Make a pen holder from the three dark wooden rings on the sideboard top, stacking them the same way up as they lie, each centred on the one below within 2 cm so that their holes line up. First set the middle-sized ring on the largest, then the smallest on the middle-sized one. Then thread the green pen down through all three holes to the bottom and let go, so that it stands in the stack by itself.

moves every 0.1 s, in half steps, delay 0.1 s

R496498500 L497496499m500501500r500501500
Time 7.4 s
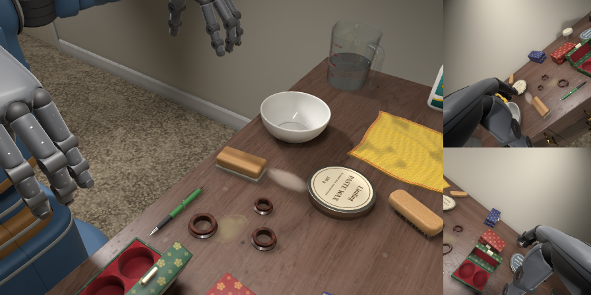C540 R453563324500600500579500439096t517487622i529606624m506607625r482607621e371538296 L488573416500600500421500561096t517513622i529394623m506393625r482393621e467566497

L503502486t500495502i499506501m500506500r501506500
R497498499 L511512463t500489502i499511501m500512500r501512500
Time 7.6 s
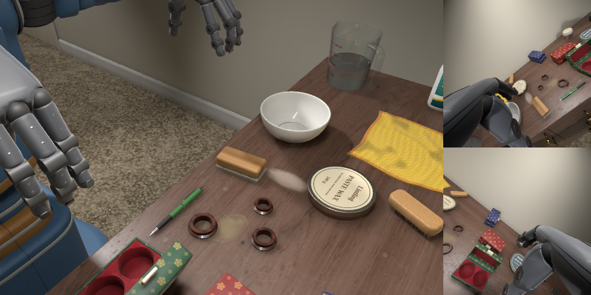C540 R453563324500600500579500439096t517487622i529606624m506607625r482607621e371538296 L489573415499600500421500561096t517512622i529396624m506395625r482395621e468566496

L521520440i499511501m500512500r501512500
L528526424t500489500i499512500m500512500r501512500
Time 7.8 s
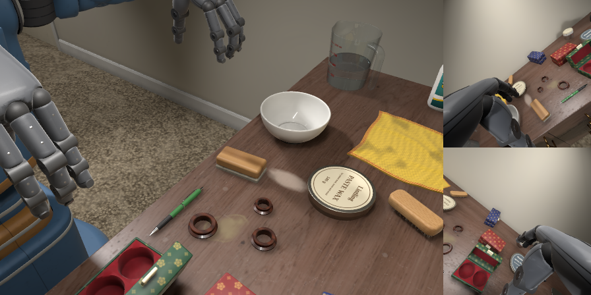C540 R453563324500600500579500439096t517487622i529606624m506607625r482607621e371538296 L492576408499600500421499561083t517504624i528405625m506404625r483404621e471568490

L530530415t500490500i499512500m500512500r501512500
L532530412t500490500i499511500m500512500r501512500
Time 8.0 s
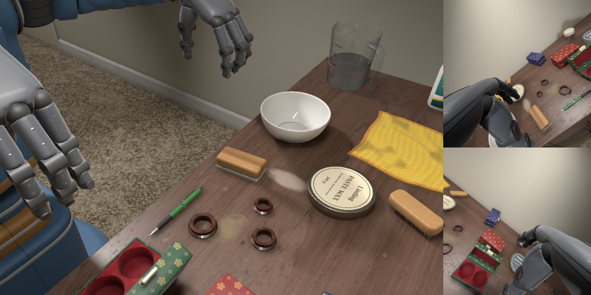C540 R453563324500600500579500439096t517487622i529606624m506607625r482607621e371538296 L495579399499600500421499561070t517497624i527412625m506411625r484411621e475570482

L532530412t500490500i500504500m500505500r500505500
L532530412t500496500i500504500m500504500r500504500
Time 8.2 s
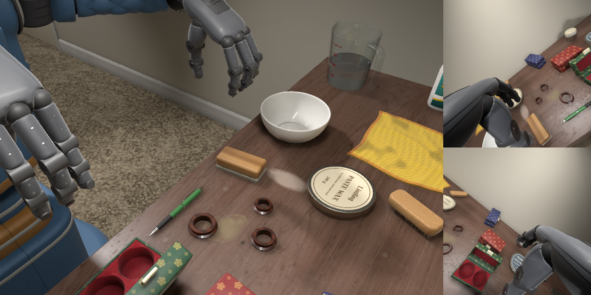C540 R453563324500600500579500439096t517487622i529606624m506607625r482607621e371538296 L499583389499600500421499561058t517492624i527417625m506417625r484417621e477572473

L532532412t500497500
L532534414t500501500i500501500m500501500e507510426
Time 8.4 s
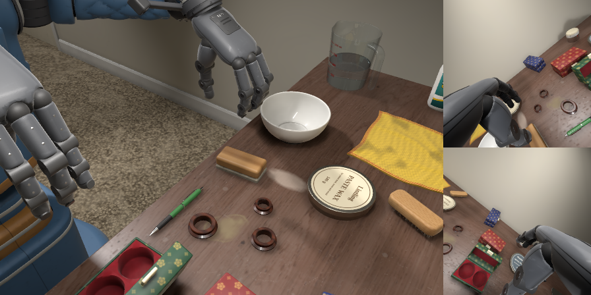C540 R453563324500600500579500439096t517487622i529606624m506607625r482607621e371538296 L503587380499600500421499561055t517490624i527418625m506418625r484418621e478574464

L531540416499500496500t500493500i500504500m500502500
L530544419t500499500i500501500m500501500
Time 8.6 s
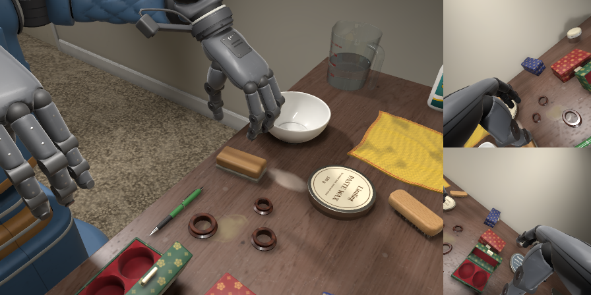C540 R453563324500600500579500439096t517487622i529606624m506607625r482607621e371537296 L507591370499600500421499561054t517489624i527419625m506418625r484419621e479575456

L528554424t500496500i500503500m500502500
L526562431t500501500i500498500m500500499
